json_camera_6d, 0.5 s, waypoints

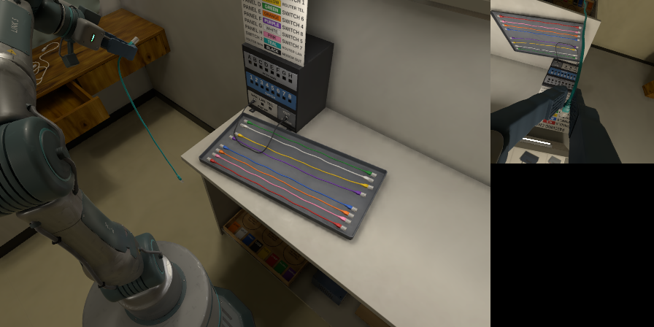R -288 -279 778, 53 7 84, -71 -51 49, 10. Base. Camera 1681, -9 -63 -77
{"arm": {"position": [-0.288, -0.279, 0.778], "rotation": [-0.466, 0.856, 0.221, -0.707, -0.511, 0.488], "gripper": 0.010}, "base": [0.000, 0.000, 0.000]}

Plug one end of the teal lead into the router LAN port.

{"arm": {"position": [-0.287, -0.279, 0.778], "rotation": [-0.475, 0.851, 0.226, -0.700, -0.521, 0.488], "gripper": 0.000}, "base": [0.000, 0.000, 0.000]}
